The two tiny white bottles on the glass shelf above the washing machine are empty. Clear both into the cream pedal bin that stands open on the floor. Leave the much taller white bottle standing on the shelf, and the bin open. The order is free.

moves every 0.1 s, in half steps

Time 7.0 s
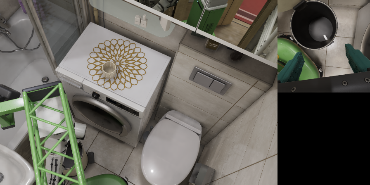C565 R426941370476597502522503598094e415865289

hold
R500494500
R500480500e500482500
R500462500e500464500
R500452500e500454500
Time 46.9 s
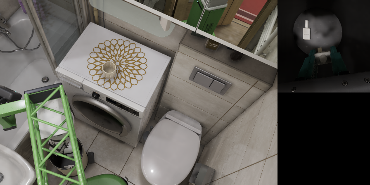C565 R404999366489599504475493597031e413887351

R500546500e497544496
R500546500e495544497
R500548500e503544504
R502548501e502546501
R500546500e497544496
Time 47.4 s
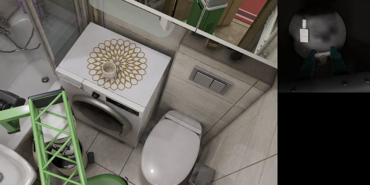C565 R404999366489599504475493596031e413899351

R500548500e497544501
R500548500e499544502
R500546500e498544499
R500546500e496544498
R499546502e497544501
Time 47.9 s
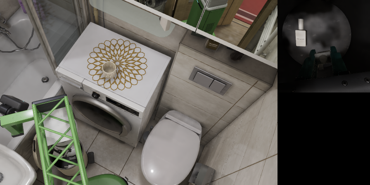C565 R404999365489599504475493597031e413912351

R499544502e494544499
R500540500e480540492
R500530500e463532481
R501520498e472522485
Re491510495
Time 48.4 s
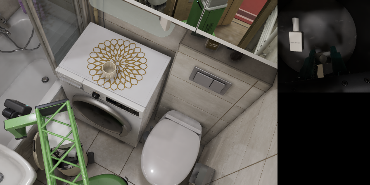C565 R404999366489599504475493597031e407921348

R500500500
hold
R500500500
hold
hold
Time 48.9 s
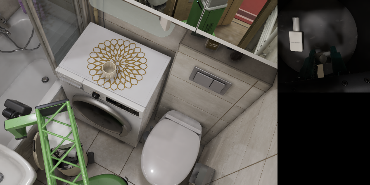C565 R404999366489599504475493597031e408921349

R500500500500500500523
hold
hold
hold
hold
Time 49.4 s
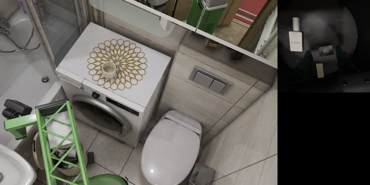C565 R404999366489599504475493597054e408921349

hold
hold
hold
hold
R500494500e498496499
R500488500e498488499
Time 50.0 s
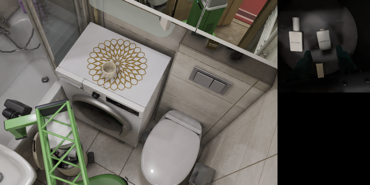C565 R404999366489599504475493597054e408921349

R500480500e498482499
R500474500e500474500
R500468500e502468501
R500462500e500462500
R500456500e491458491
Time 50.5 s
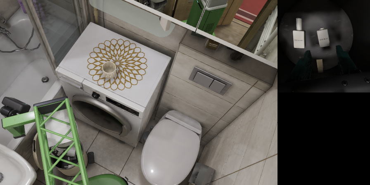C565 R404999366489599504475493597054e407914348

R500448500e478454482
R503446499e476452481
R501454498e492456494
R500458500e498458499
R502458501e498458499
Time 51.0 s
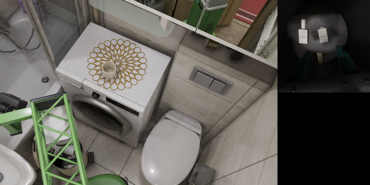C565 R404999366489599504475493597054e404902345

R500456500e496458498
R500460500e505460503
R500460500e504460502
R502460501e504460502
R500458500e498458499
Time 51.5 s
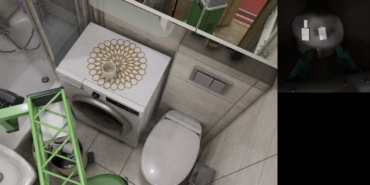C565 R404999366489599504475493597054e404891345

R500458500e500458500
R498456499e496456498
R501458498e500458500
R500458500e502458501
R502460501e504458505
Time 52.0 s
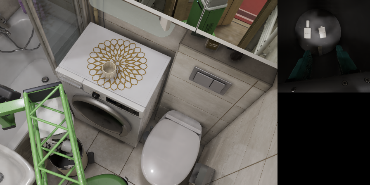C565 R404999366489599504475493597054e404879345

R500456500e496456498
R500456500e496458498
R498458499e500458500
R500460500e504460502
R500460500e504460502
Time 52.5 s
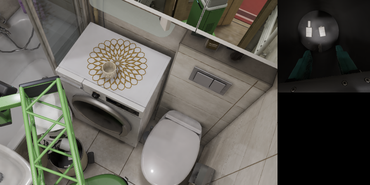C565 R404999366489599504475493597054e404868345

R500460500e504460502
R500456500e496458498
R502456501e498458499
R500456500e498458499
R501460498e504458502
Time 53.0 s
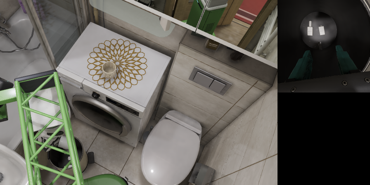C565 R404997366489599504475493597054e404857345

R498458499e500458500
R502458501e498458499
R500460500e502460501
R500462500e505460503
R500458500e498458499
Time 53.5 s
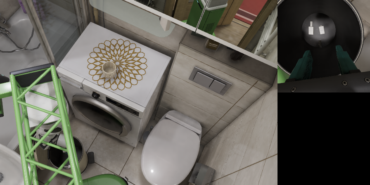C565 R404986366489599504475493597054e404846345

R500458500e498458499
R500458500e500458500
R500458500e500458500
R500458500e500458500
R500458500e500458500
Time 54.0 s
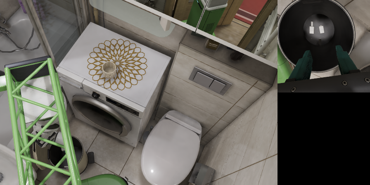C565 R404975366489599504475493597054e404835345

R500458500e502458501
R500462500e510460507
R500468500e522464518
R503474499e526470520
R500482500e512480511
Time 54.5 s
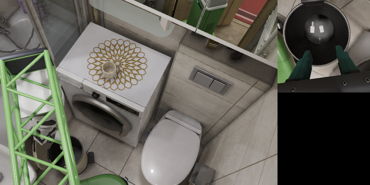C565 R404966366489599504475494597054e407825348

R500490500e504490502
Re498496499
hold
hold
hold
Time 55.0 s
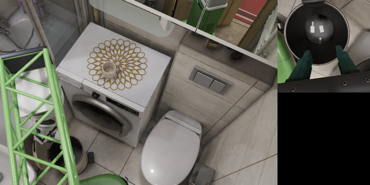C565 R404964366489599504475493597054e408824349

hold
hold
hold
hold
hold
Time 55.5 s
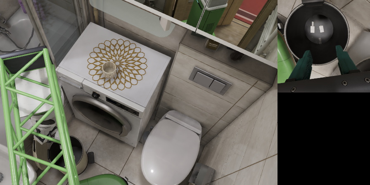C565 R404964366489599504475493597054e408824349

hold
hold
hold
hold
hold
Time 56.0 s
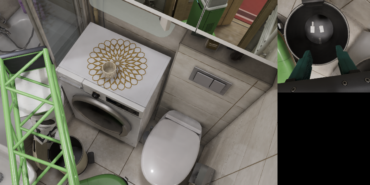C565 R404964366489599504475493597054e408824349

done
